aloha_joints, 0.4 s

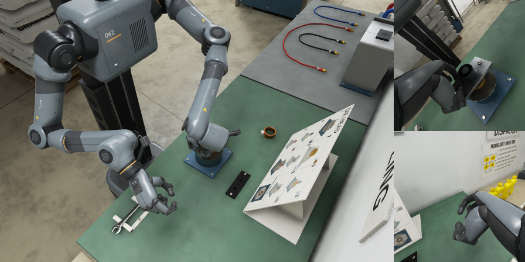R joints -7 32 -8 124 8 -57 87, 570 -282 184, 51 50 -70, 71 -70 1, 9, tips 17 28 108, 26 64 109, 6 44 75, -13 40 66. L joints 77 11 -81 64 107 -102 -129, 478 -42 90, 2 1 -100, 95 -30 2, 4, tips 19 -31 107, 25 -59 109, 6 -45 64, -13 -42 57. Torso joints 725. Base. Camera 871 -518 918, -43 49 -76, 78 63 -3
[1.344, 0.198, -1.406, 1.121, 1.869, -1.779, -2.258, 0.05, 0.019, -0.031, 0.107, 0.025, -0.059, 0.109, 0.006, -0.045, 0.064, -0.013, -0.042, 0.057, -0.116, 0.555, -0.144, 2.163, 0.140, -0.999, 1.511, 0.10, 0.017, 0.028, 0.108, 0.026, 0.064, 0.109, 0.006, 0.044, 0.075, -0.013, 0.040, 0.066, 0.725, 0.000, 0.000, 0.000]

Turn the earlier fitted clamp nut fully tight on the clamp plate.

[1.343, 0.195, -1.408, 1.117, 1.866, -1.779, -2.262, 0.14, 0.018, -0.027, 0.108, 0.026, -0.069, 0.109, 0.006, -0.045, 0.070, -0.013, -0.040, 0.063, -0.115, 0.555, -0.144, 2.163, 0.140, -0.999, 1.511, 0.09, 0.017, 0.028, 0.108, 0.025, 0.064, 0.109, 0.006, 0.044, 0.074, -0.013, 0.040, 0.066, 0.725, 0.000, 0.000, 0.000]
